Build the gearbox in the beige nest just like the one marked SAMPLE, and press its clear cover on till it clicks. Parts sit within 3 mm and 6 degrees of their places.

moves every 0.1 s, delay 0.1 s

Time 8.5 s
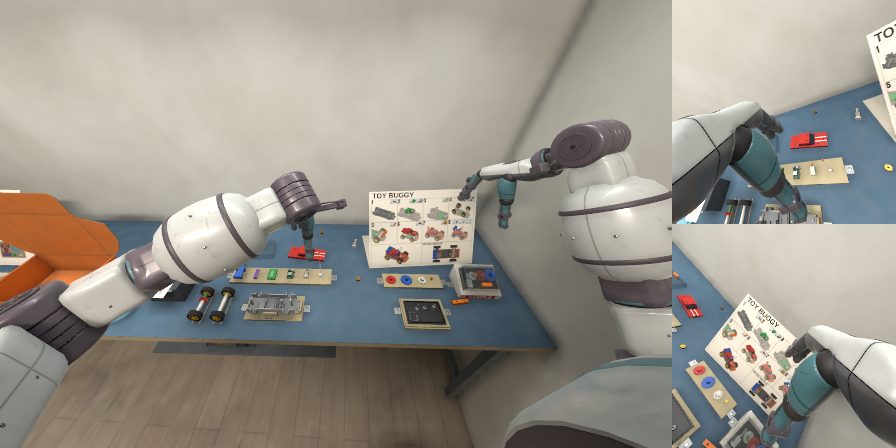C539 R607593383500600500467500594119t521486652i530630654m506630655e643612278 L476616376500600500533500406119t522514652i530370654m506370654e388585292

hold
B500501498
B502505492
B503510483
B505516475
B507521467
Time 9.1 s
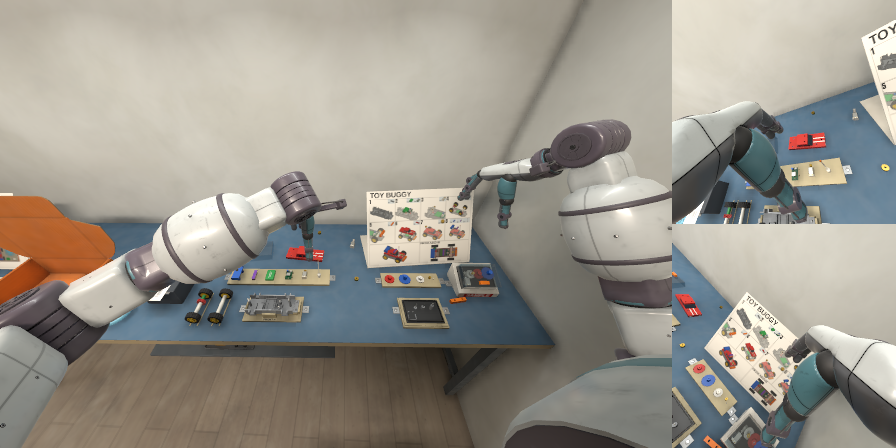C539 R607593383499600500467500594119t521486652i530630654m506630655e642612278 L476616376500600500533500406119t522514652i530370654m506370654e387585292

B509525460
B510529453
B511532448
B512534444
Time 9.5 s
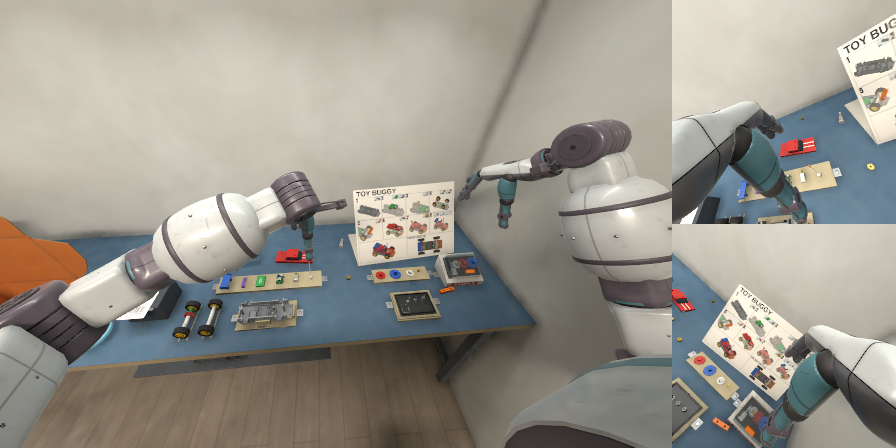C539 R607593383499600500467500594119t521486652i530630654m506630655e643612278 L476616376500600500533500406119t522514652i530370654m506370654e388585292

B513536441
B514537439
B515538438
B514538438
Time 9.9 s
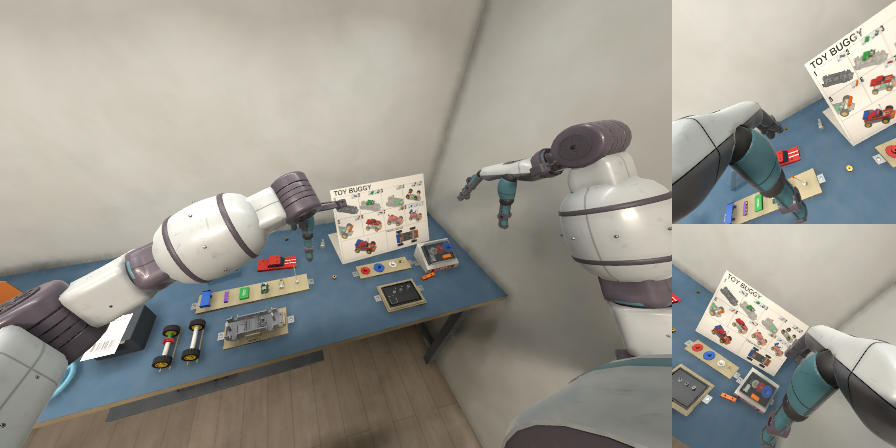C539 R607592383499600500467499594119t521486652i530630654m506630655e642612276 L476616376500600500533500406119t522514652i530370654m506370654e388585295

B513537440
B513534443
B512532447
B511529452
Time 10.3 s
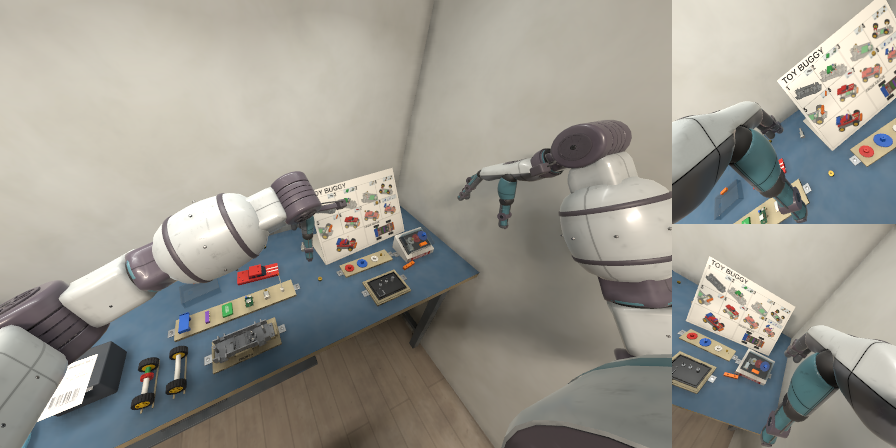C539 R607592383499600500467499594119t521486652i530630654m506630655e643612279 L476616376500600500533500406119t522514652i530370654m506370654e388585293

B509526458
B507522465
B505517472
B504512480
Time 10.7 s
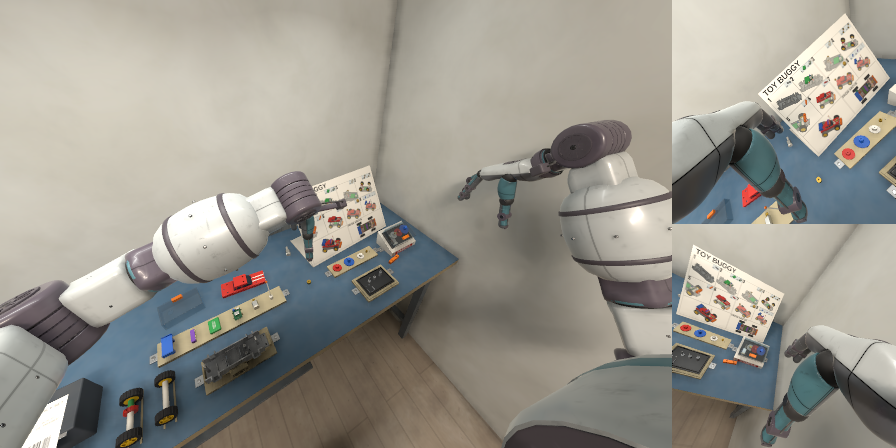C539 R607593383499600500467500594119t521486652i530630654m506630655e643612278 L476616376500600500533500406119t522514652i530370654m506370654e388585292

B502506489
hold
hold
hold
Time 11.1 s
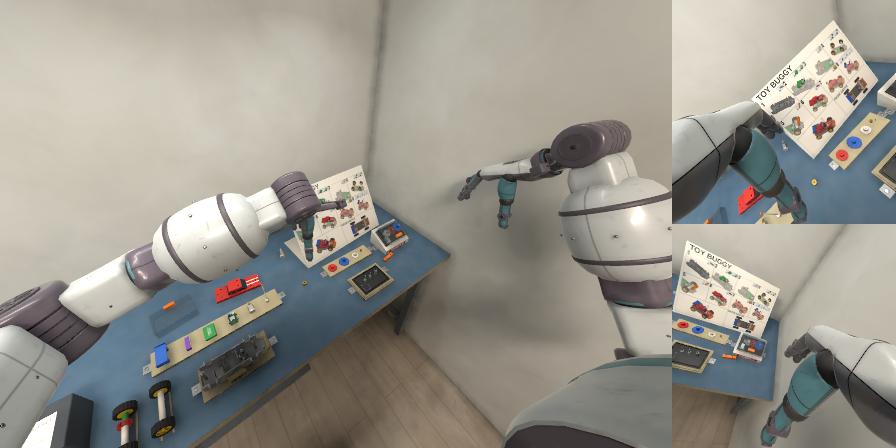C539 R607593383499600500467500594119t521486652i530630654m506630655e643612278 L476616376500600500533500406119t522514652i530370654m506370654e388585292

hold
hold
hold
hold
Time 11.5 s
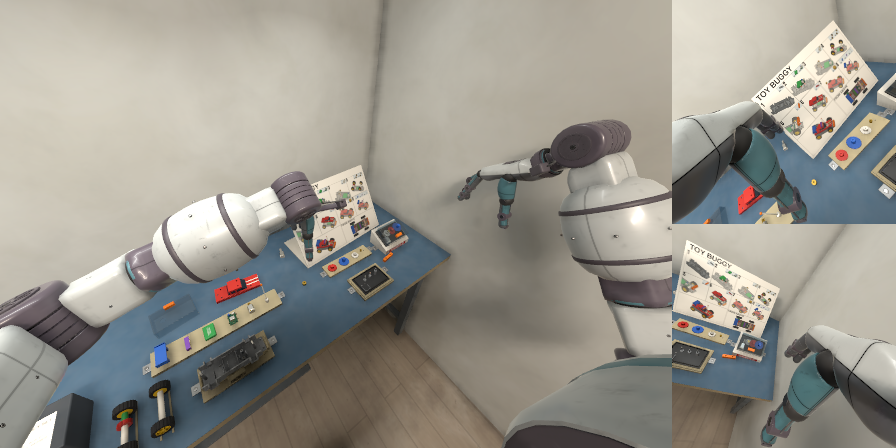C539 R607593383500600500467500594119t521486652i530630654m506630655e643612279 L476616376500600500533500406119t522514652i530370654m506370654e388585292

hold
hold
Li499500500m500506500
Li496500500m500535495
Li494500499m501564471
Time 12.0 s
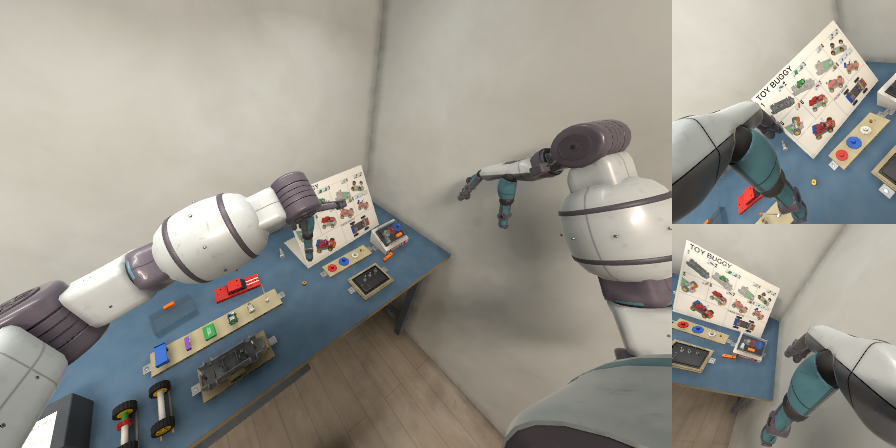C539 R607593383499600500467500594119t521486652i530630654m506630655e643612278 L476616376500600500533500406119t522514652i530370654m506371654e388585292

Li493500499m502563449
Lm502539447
Lm502514466
hold
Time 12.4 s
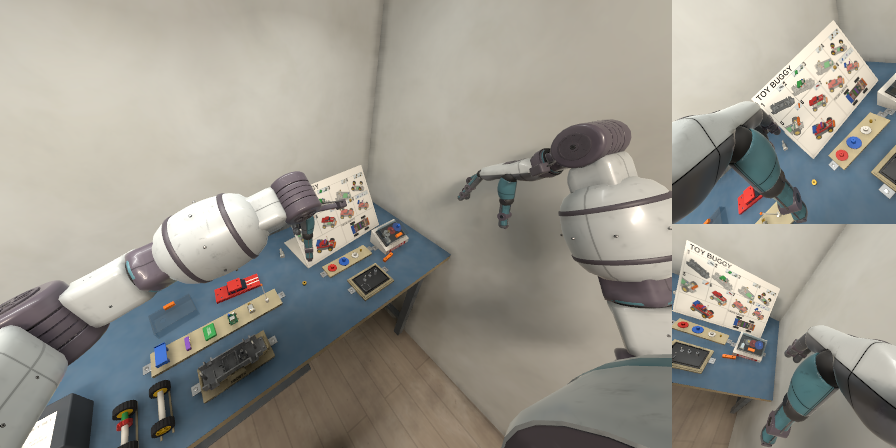C539 R607593383500600500467500594119t521486652i530630654m506630655e643612278 L476616376500600500533500406087t522514652i522371653m508442607e388585292

hold
hold
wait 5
L496503501t500499500i500505502
L490507502500501500500t500496501i500511502
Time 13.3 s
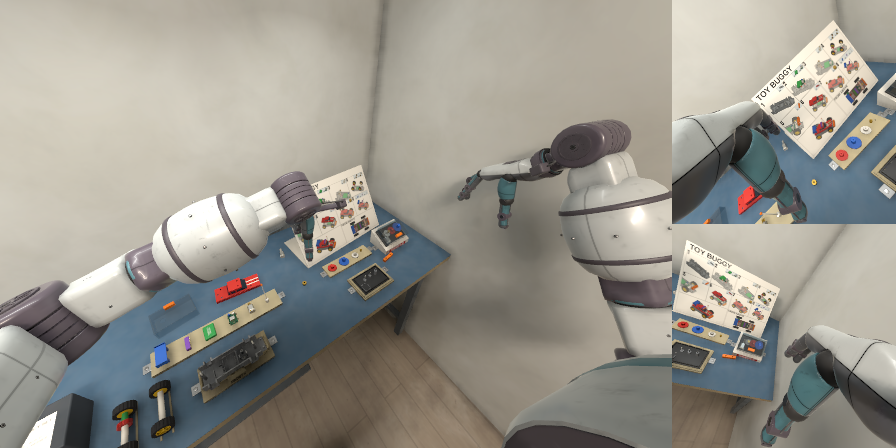C539 R607593383499600500467500594119t521486652i530630654m506630655e643612278 L476616376500600500533500406085t522514652i522370652m509446593e388585292

L481513504500505500500t500493501i500514502
L473517506500510500500t500491501i500513500
L466523507501519500500t500490501i500511500
L462526509501527499500t500489500i500510500e461498464
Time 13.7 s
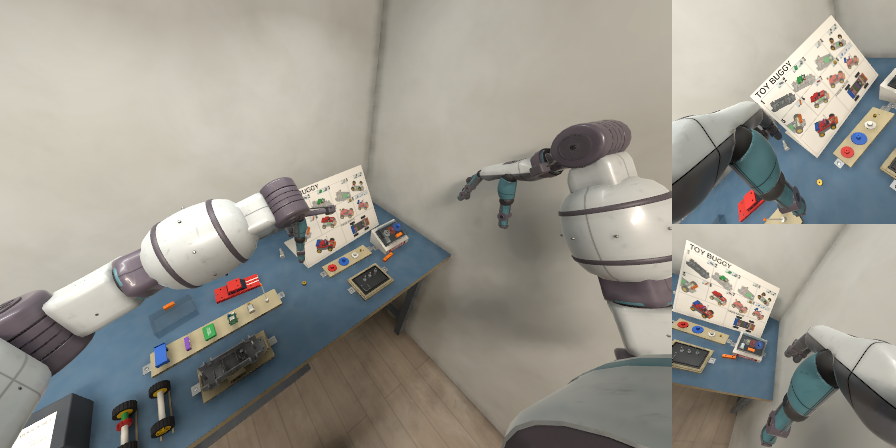C539 R607593383499600500467500594119t521486652i530630654m506630655e643612278 L468622378499600500523500403068t522505653i522387655m509446593e379586284

L461529511501532499500t500489500i500511495e463495464
L464530514501534499500t500489500i501511489e470494469
L468532516501535498500t500491498i502510484
L471533519501534498500t500490493i502508485e487491489
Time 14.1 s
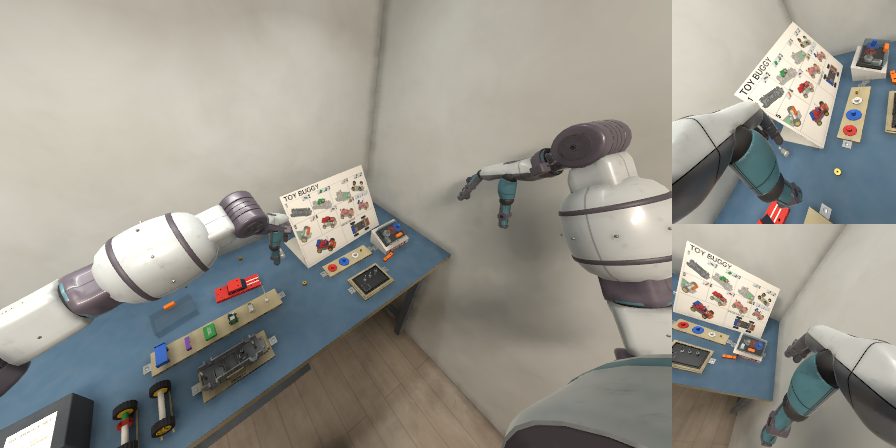C539 R607592383499600500467500594119t521486652i530630654m506630655e643612279 L453634383499600500478500403047t522492653i523402647m509446593e368584273

L475532521501531498500t501489486i502509491e495491500
L480529522501529498500t502489482i502509497
L484528522501528498500t502491486i501506499
L487528524501527498500t501492493i501505500
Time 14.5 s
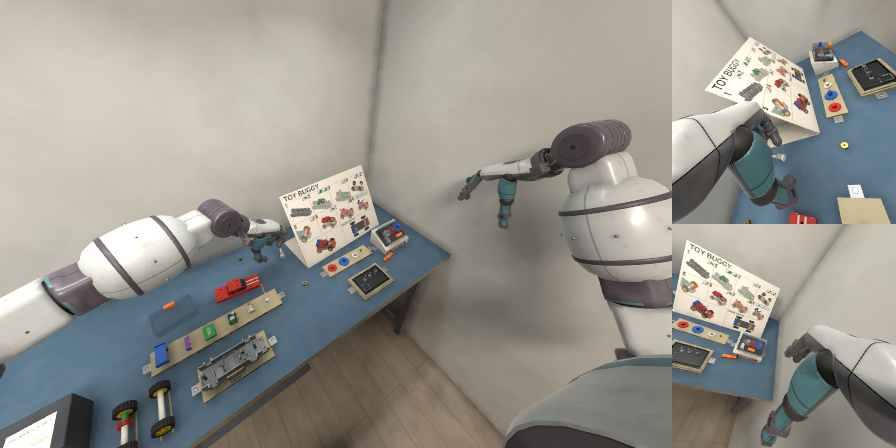C539 R607592383500600500467500594119t521486652i530630654m506630655e643611278 L443647391501600501438501422027t524477637i525414635m509446593e369583275

L489529525501526499500t500491498i500503500
L492529526501524499500t500492499
L495529526501521499500t500499500i500505498m500500498
L498525523501515500500i500501500m500500499
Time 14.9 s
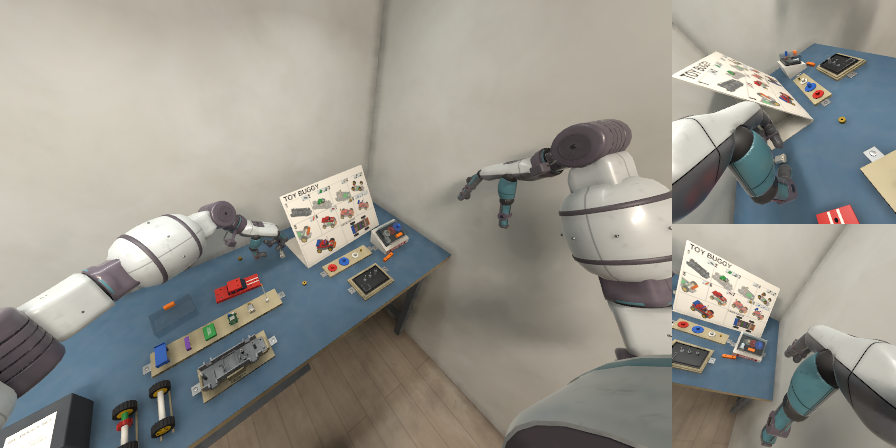C539 R607592383500600500467500594119t521486652i530630654m506630655e643611278 L439659401504600501414504449016t524468633i526417635m509446593e384589286

L499519519501508501500t500499500
L499513513500503501500t500497499i500502500
L499508507500501501500t501489496i502509496m500500497
L499504503t500499500i500499500m500500501
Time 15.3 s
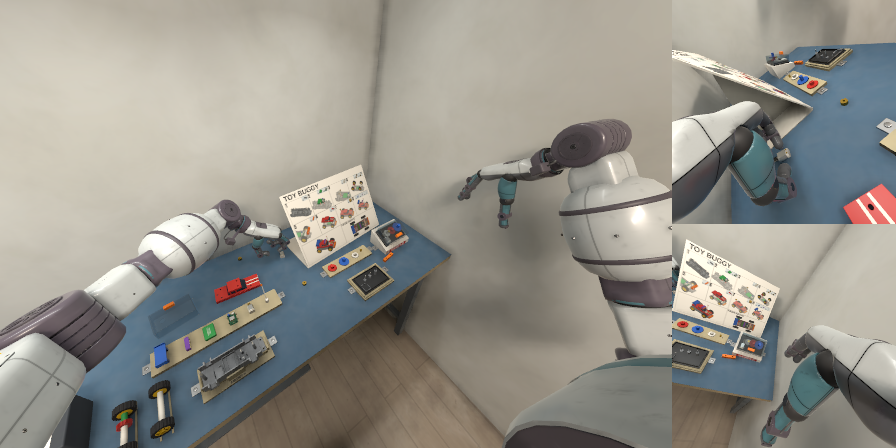C539 R607592383500600500467500594119t521486652i530630654m506630655e643611278 L438666407504600501409504459014t524468633i526419635m509446592e393591292

hold
hold
Lt500501501
hold
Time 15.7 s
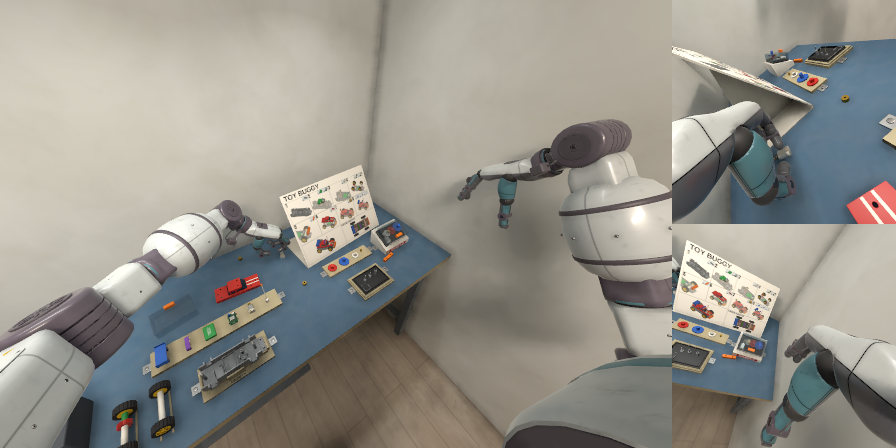C539 R607592383500600500467500594119t521486652i530630654m506630655e643612278 L438667408504600501409504459013t524466633i526418635m509446593e394591293

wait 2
L503501503
L507503507
L512507511
L515510513
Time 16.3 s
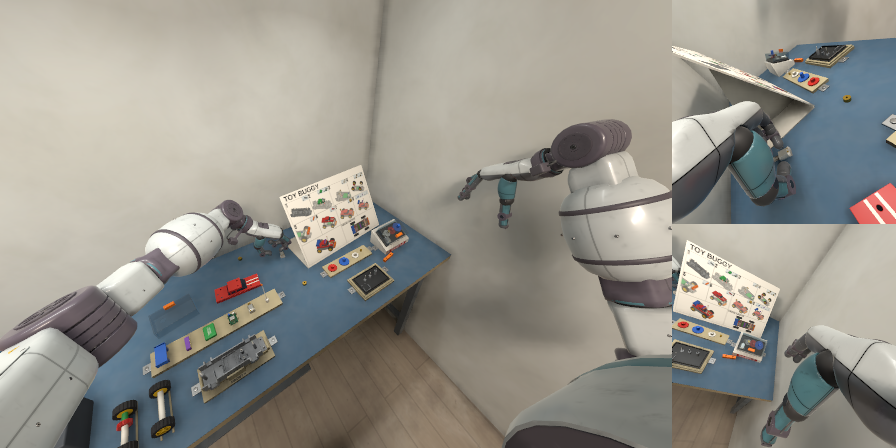C539 R607592383500600500467500594119t521486652i530630654m506630655e643612279 L439668410504600501409504459013t524465633i526418635m509446593e396591295

L511514510e520500511
L506515505501500501500e513501506
L501512501
L500508500
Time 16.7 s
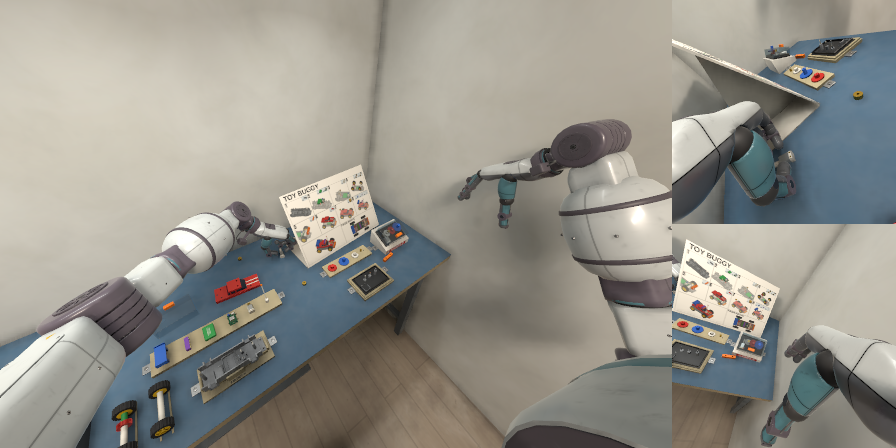C539 R607593383500600500467500594119t521486652i530630654m506630655e643612278 L444674414503600501409503459013t524465633i526418635m509446593e405592299

L499504500
L500502500
hold
hold
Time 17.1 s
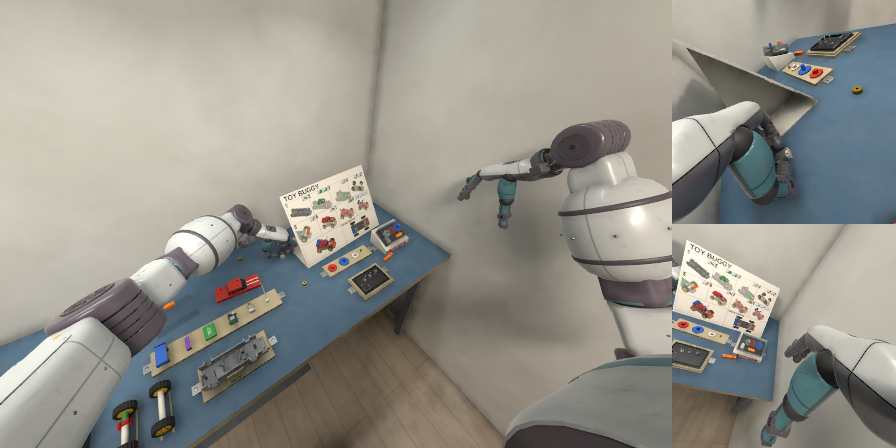C539 R607593383500600500467500594119t521486652i530630654m506630655e643612278 L444675414503600502409503459013t524465633i526418635m509446593e405593299

Lt500498500i500501500
Lt500495500i501505500
hold
Li501505500
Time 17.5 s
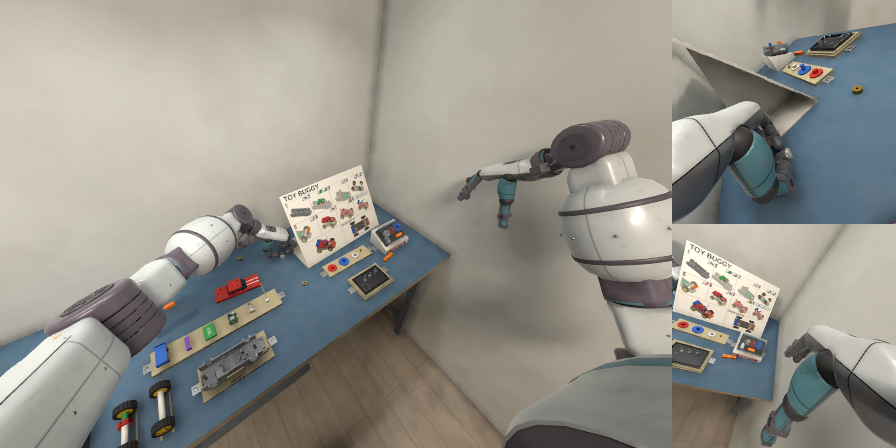C539 R607593383500600500467500594119t521486652i530630654m506630655e643612278 L444675414503600502409503459007t524462633i527422635m509446593e405593299

Li500505500
hold
Lt500502500i499500500
Lt500500499i500501499m500500499
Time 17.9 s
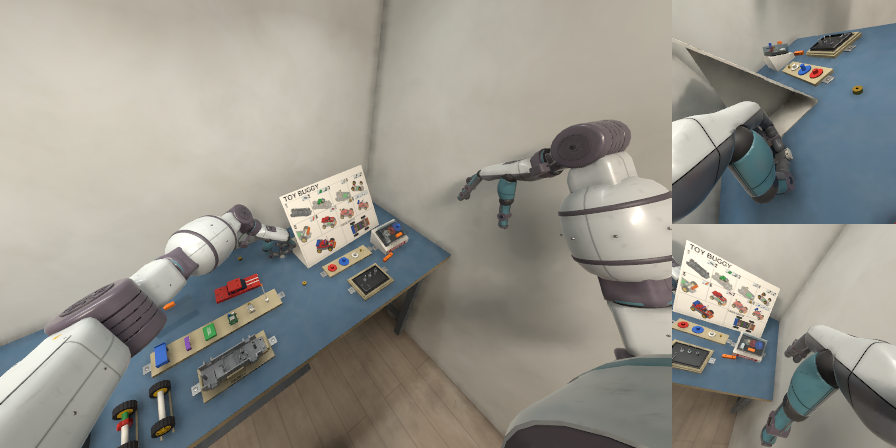C539 R607593383499600500467500594119t521486652i530630654m506630655e643612278 L444675414503600502409503459006t524462633i527425635m509446593e405593299

Lt500498498i500502498m500500496
Lt500496499i500504499
Lt500497499m500500496
L500495499m500500496
L500490498t500497499m500500496
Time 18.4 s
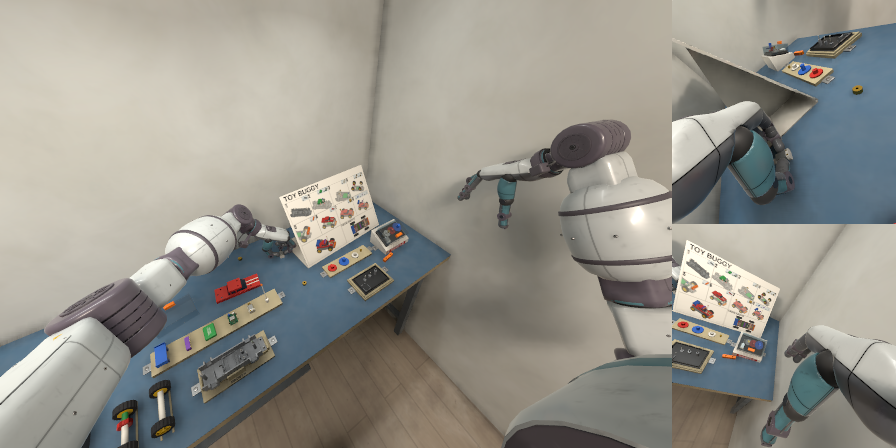C539 R607593383499600500467500594119t521486652i530630654m506630655e643612278 L444675414503600502409503459004t524461633i527426635m509446589e405593299

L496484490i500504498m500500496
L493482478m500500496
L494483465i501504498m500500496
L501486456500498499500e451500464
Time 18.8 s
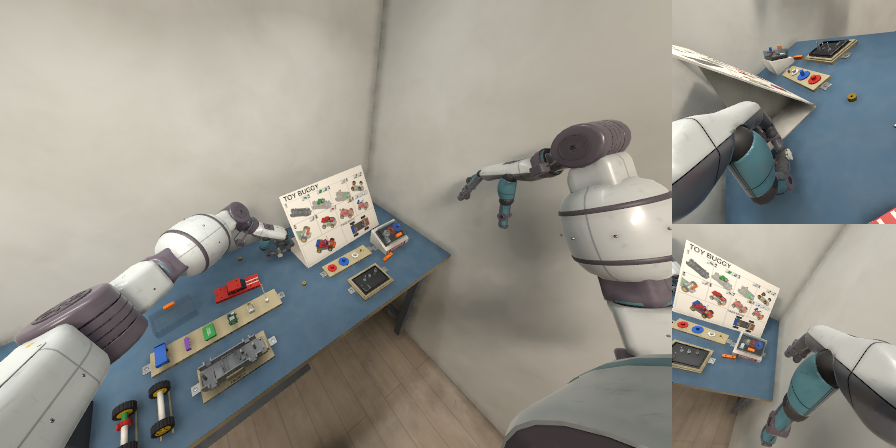C539 R607593383499600500467500594119t521486652i530630654m506630655e643612278 L442669408502600502409503459004t524460633i527426635m509446583e391592291

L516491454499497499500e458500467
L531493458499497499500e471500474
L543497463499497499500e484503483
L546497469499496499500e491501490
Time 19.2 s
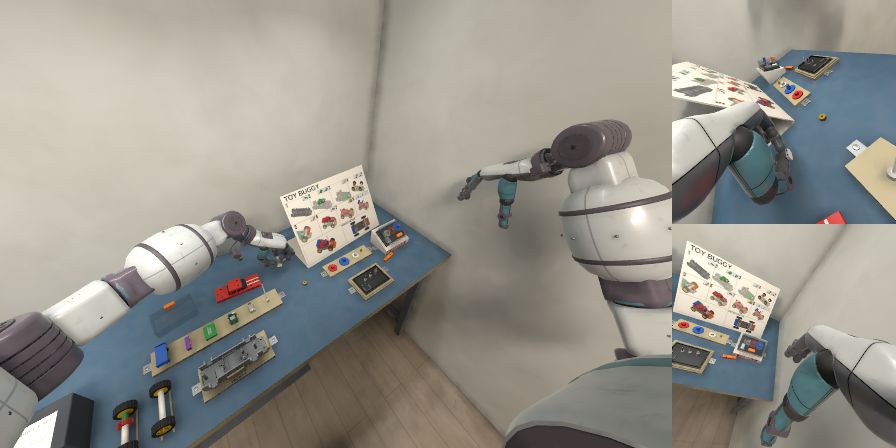C539 R607592383499600500467500594119t521486652i530630654m506630655e643612279 L448665392502600502410503456004t524461633i527426635m509446581e380592281

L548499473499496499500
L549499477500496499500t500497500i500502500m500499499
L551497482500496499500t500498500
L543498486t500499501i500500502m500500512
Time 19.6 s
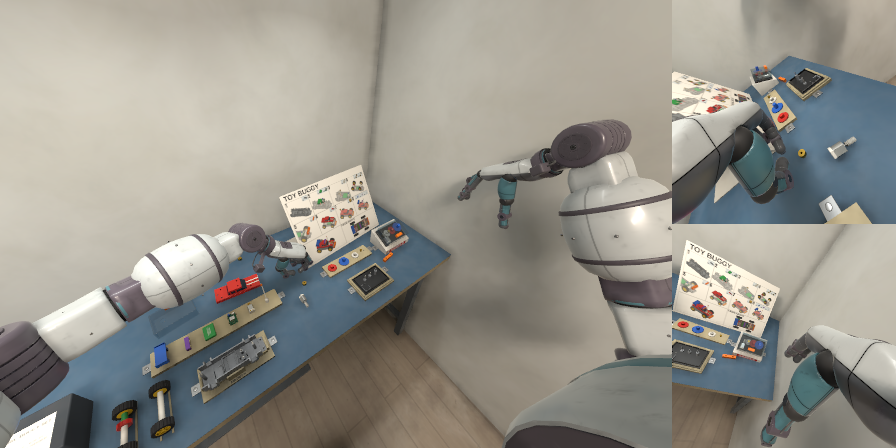C539 R607592383499600500467500594119t521486652i530630654m506630655e643612279 L470664379503600502414503450000t524457632i528430634m509445581e379593280

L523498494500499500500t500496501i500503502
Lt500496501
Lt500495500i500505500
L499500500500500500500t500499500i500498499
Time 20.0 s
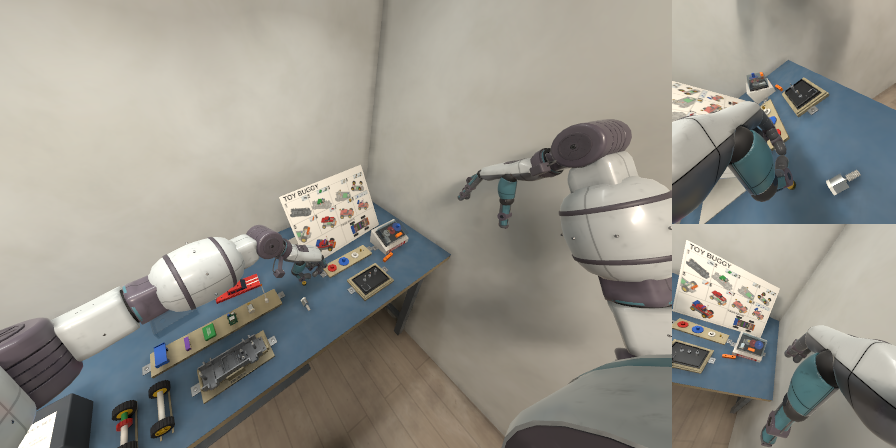C539 R607593383499600500467500594119t521486652i530630654m506630655e643612278 L479663377502600502414503448000t524454633i527432636m509446592e380594281

L500500497t500504500i499493499
L501502492t500508501i499489500
L499504488t500511500i499489500
L499504485500499500500t500512500i499489500
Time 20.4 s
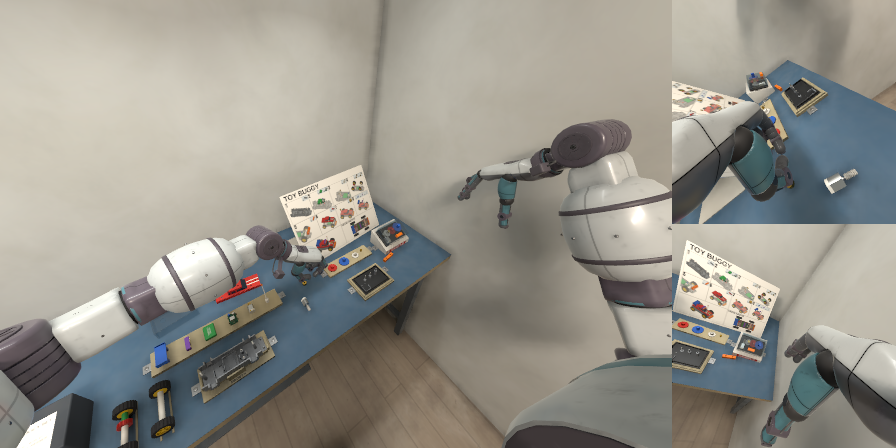C539 R607593383499600500467500594119t521486652i530630654m506630655e643612278 L479664376502600502415503448000t524456633i527427635m509446593e380594280

L499503485t500512500i499489500
L499504485t500508501
L498504485500499500500t500504500i499496500
L499504485
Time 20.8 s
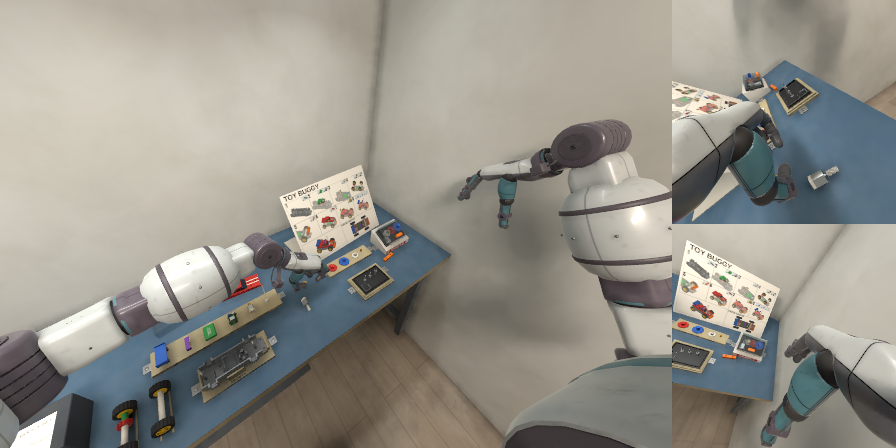C539 R607592383499600500467500594119t521486652i530630654m506630655e643612279 L478665370502600503415503447019t524470634i526414635m509446593e377595276

L500504485499499499500
L499504485
L498504485500499500500
L499503485500499500500
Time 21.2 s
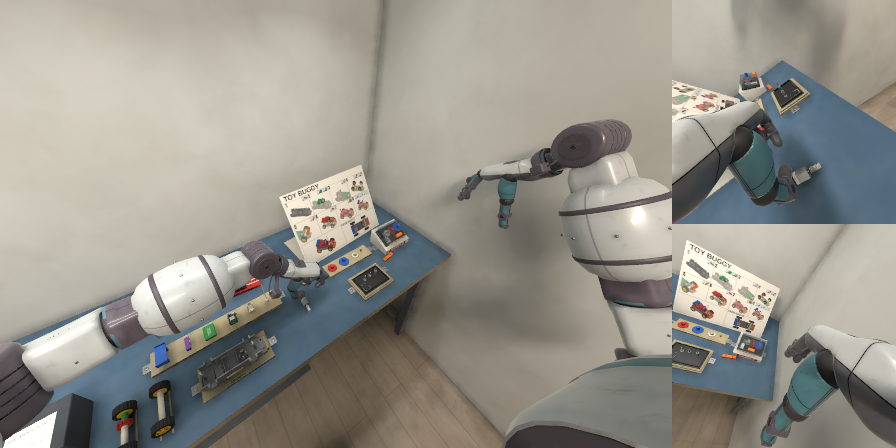C539 R607592383499600500467500594119t521486652i530630654m506630655e643612278 L478667363503600502416503446021t524471633i525413635m509446593e374597272

L499504485
L499504485499499500500e493500491
L499506486500499500500e494501492
L500507487500499500500e495503491
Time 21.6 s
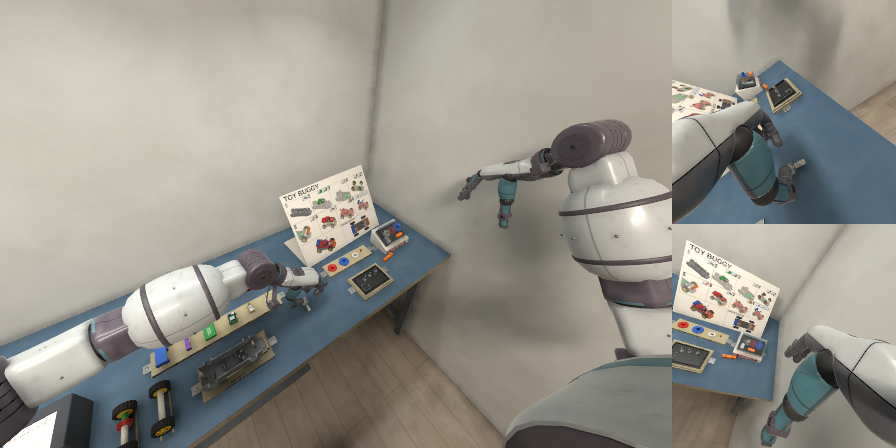C539 R607592383499600500467500594119t521486652i530630654m506630655e643612278 L477669357502600502417503445021t524471633i525413635m509446593e371598268

L499511489e497505492
L499511492
L499513495
L500512498
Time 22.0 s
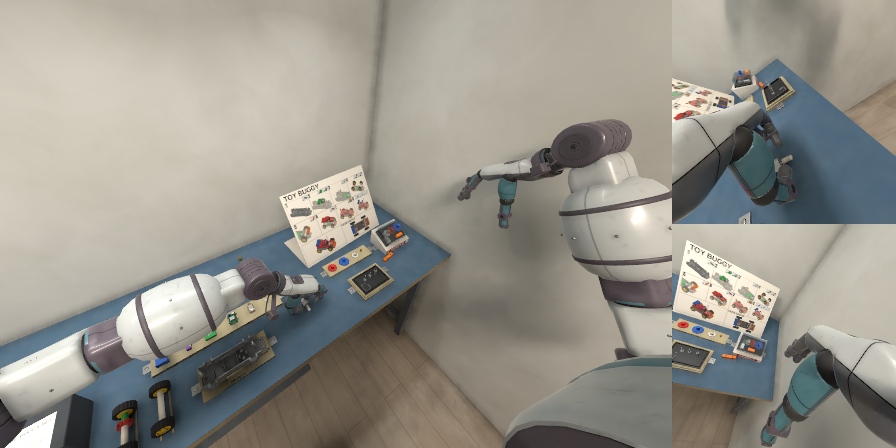C539 R607592383499600500467500594119t521486652i530630654m506630655e643612278 L477673352502600502417503444021t524471633i525413635m509446593e370600264

L499507499
L498503499
L497501498
L497500498
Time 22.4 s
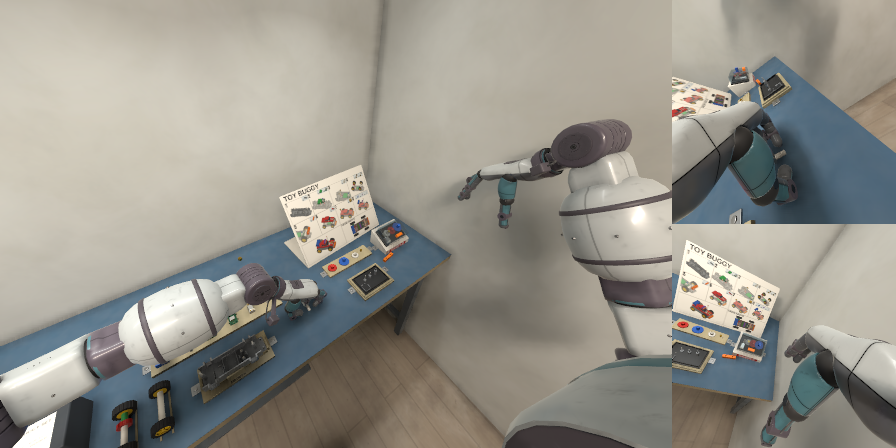C539 R607592383499600500467500594119t521486652i530630654m506630655e643611278 L477676351502600502417503444021t524471633i525413635m509446593e370601263

L497499498
L496498498
L496498498
L496498498
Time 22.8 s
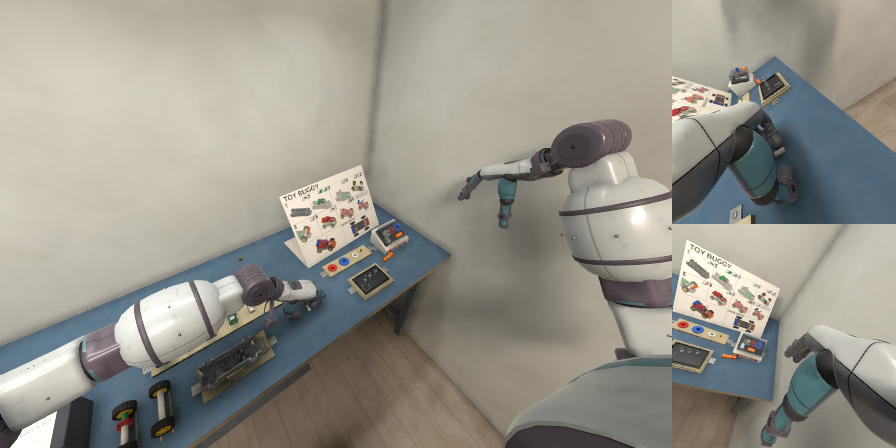C539 R607592383499600500467500594119t521486652i530630654m506630655e643612278 L475675351502600502417503444021t524471633i525413635m509446593e369600262

L496499498
L496499498
L497499498
L497498497
